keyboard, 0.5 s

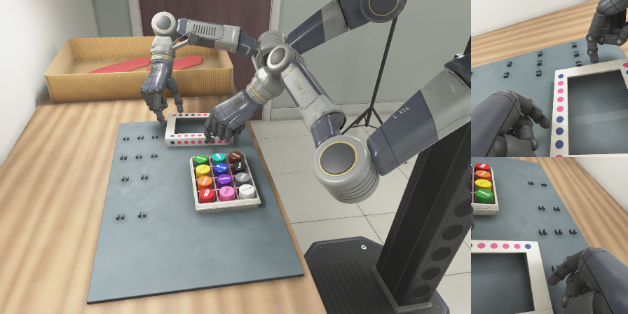R -164 473 870, 28 95 -14, -44 -1 -90, 45, tips 15 5 124, 15 87 125, 6 43 74, -10 41 66, -21 39 60. L -18 473 777, -14 95 28, 89 0 45, 44, tips 15 -6 124, 15 -87 125, 6 -44 74, -10 -40 66, -21 -39 59. Base. Camera 513, 1 57 82, 100 -3 0

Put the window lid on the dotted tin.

R> f8 x26 thumb 0 7 0 index 0 -9 0 L> f9 x27 thumb 1 -15 -1 index 1 14 -1 middle 0 0 -3 ring 0 0 -3 little 0 0 -2
